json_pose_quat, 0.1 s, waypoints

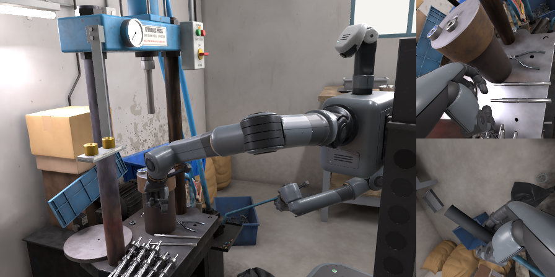R 431 -154 513, 79 -61 0, -12 -16 -98, 18, tips 17 30 123, 25 64 124, 6 64 124, -14 64 121. L 500 509 665, -13 5 -99, -92 36 14, 11, tips 18 -27 108, 26 -66 109, 6 -44 75, -13 -40 66. Base. Camera -315 1150 1168, 66 -71 -24, -74 -67 -4
{"right": {"position": [0.431, -0.154, 0.513], "rotation": [0.248, -0.375, 0.598, -0.664], "gripper": 0.018, "thumb": [0.017, 0.030, 0.123], "index": [0.025, 0.064, 0.124], "middle": [0.006, 0.064, 0.124], "ring": [-0.014, 0.064, 0.121]}, "left": {"position": [0.500, 0.509, 0.665], "rotation": [0.041, 0.564, -0.823, -0.056], "gripper": 0.011, "thumb": [0.018, -0.027, 0.108], "index": [0.026, -0.066, 0.109], "middle": [0.006, -0.044, 0.075], "ring": [-0.013, -0.040, 0.066]}, "base": [0.000, 0.000, 0.000]}

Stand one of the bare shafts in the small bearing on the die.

{"right": {"rotation": [0.250, -0.376, 0.597, -0.663], "index": [0.025, 0.065, 0.125]}, "left": {"position": [0.511, 0.489, 0.577], "rotation": [0.029, 0.531, -0.847, -0.021], "gripper": 0.012, "thumb": [0.017, -0.027, 0.108], "middle": [0.006, -0.044, 0.074], "ring": [-0.013, -0.040, 0.067]}}
